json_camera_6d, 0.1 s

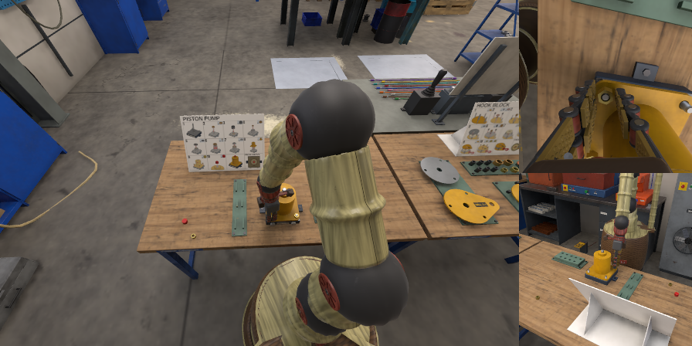R 46 186 903, 5 57 82, -27 -78 56, 25. Base. Camera 1737, 0 -61 -79
{"arm": {"position": [0.046, 0.186, 0.903], "rotation": [-0.961, 0.249, -0.121, -0.273, -0.780, 0.562], "gripper": 0.025}, "base": [0.000, 0.000, 0.000]}

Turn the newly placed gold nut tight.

{"arm": {"position": [0.046, 0.186, 0.902], "rotation": [-0.708, 0.596, -0.379, -0.705, -0.564, 0.431], "gripper": 0.025}, "base": [0.000, 0.000, 0.000]}
